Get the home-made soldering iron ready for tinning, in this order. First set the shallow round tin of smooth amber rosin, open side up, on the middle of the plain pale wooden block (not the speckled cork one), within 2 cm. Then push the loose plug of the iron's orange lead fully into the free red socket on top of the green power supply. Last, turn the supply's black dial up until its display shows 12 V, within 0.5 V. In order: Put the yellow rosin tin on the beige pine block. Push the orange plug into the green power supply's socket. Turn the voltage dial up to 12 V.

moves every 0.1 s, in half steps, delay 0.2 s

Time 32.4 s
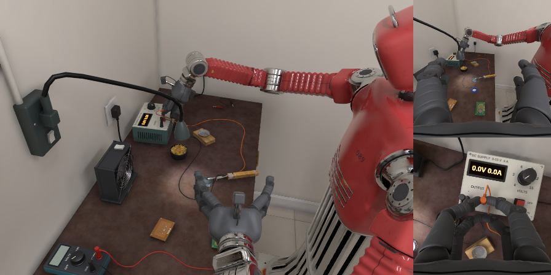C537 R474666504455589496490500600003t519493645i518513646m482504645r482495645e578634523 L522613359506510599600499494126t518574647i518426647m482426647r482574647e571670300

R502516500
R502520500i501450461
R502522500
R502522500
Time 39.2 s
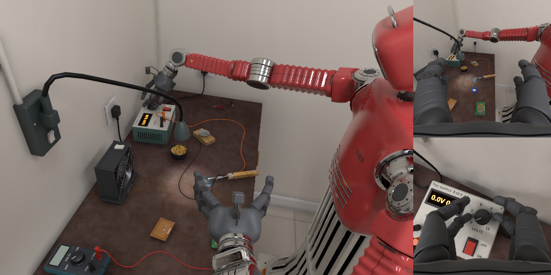C537 R451668527444582485473499596042t519471646i518529647m482529647r482471647e560619507 L522613359506510599600499494126t518574647i518426647m482426647r482574647e571670300

Rm500490500r500509500
Rm500486500r500514500
Rm500487500r500513500
Rm500491499r500511499
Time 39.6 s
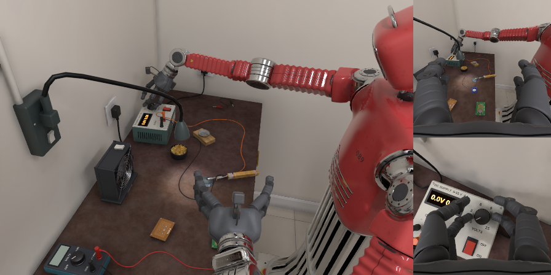C537 R451668527444582485473500596042t519471646i518529647m482522647r482477647e560619507 L522613359506510599600499494126t518574647i518426647m482426647r482574647e571670300

Rm500485497r500516497
Rm500483496
Rr500516496
Rm500484496
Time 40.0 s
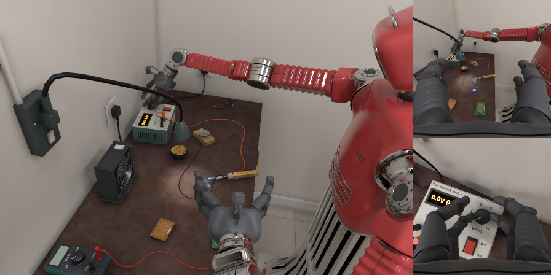C537 R451668527444582485473500596042t519471646i518529647m482521648r482478649e561619507 L522613359506510599600499494126t518574647i518426647m482426647r482574647e571670300

R500500498
hold
hold
R500500500500512500500
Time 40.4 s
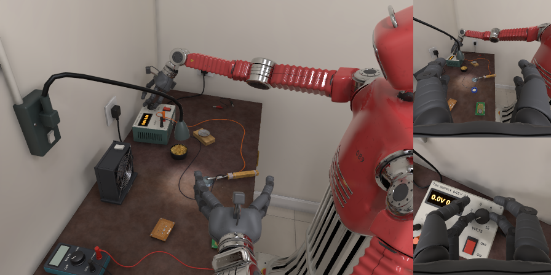C537 R451668527444582485473499596042t519471646i518529647m482521649r482479649e561619507 L522613359506510599600499494126t518574647i518426647m482426647r482574647e571670300

R500500500500526500500
R500500500500540500500
R500500500500554498500
R500500502498562498500e503518496
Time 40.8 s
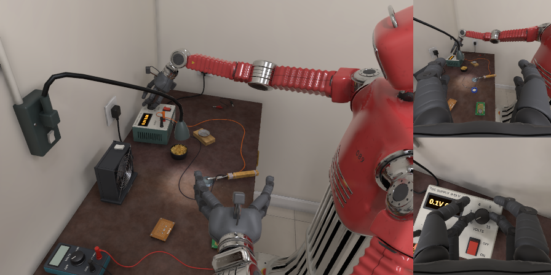C537 R451668528443582495491499600042t519471646i518529647m482521649r482479649e564624511 L522613359506510599600499494126t518574647i518426647m482426647r482574647e571670300

R500500502498564500500
R500500502500564502500
R502500500502564502500
R502500500502566502500
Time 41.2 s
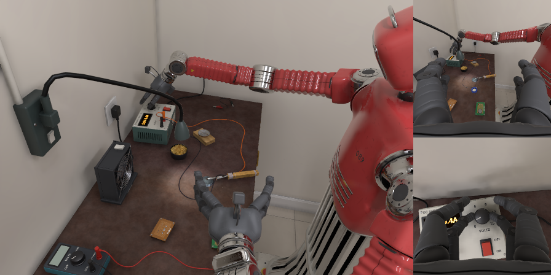C537 R451668529448582524542500591042t519471646i518529647m482521649r482479649e563626509 L522613359506510599600499494126t518574647i518426647m482426647r482574647e571670300

R502500500504562503500e467470450
R502500498504556503500
R502500500503548505500e464466437
R502500500504536503500
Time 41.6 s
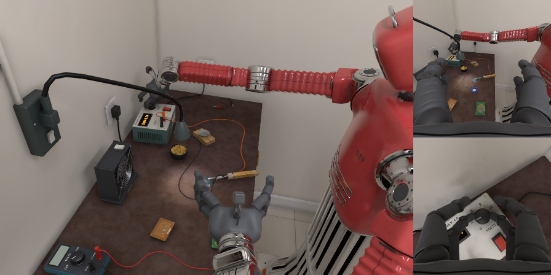C537 R452668530461581544574499568042t519471646i518529647m482521649r482479649e557621499 L522613359506510599600499494126t518574647i518426647m482426647r482574647e571670300

R502498500502524502500
R502498500502514502500
hold
R500498500500500500500
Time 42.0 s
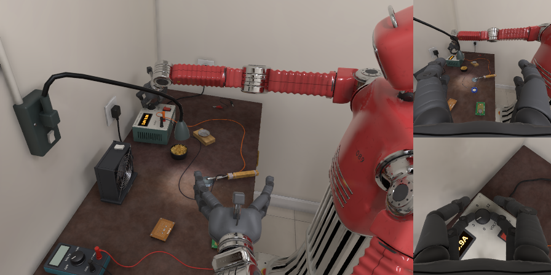C537 R452668530469579552586500551042t519471646i518529647m482521649r482480649e552616488 L522613359506510599600499494126t518574647i518426647m482426647r482574647e571670300

hold
hold
Rm500507500r500492500
Rm500514500r500486500
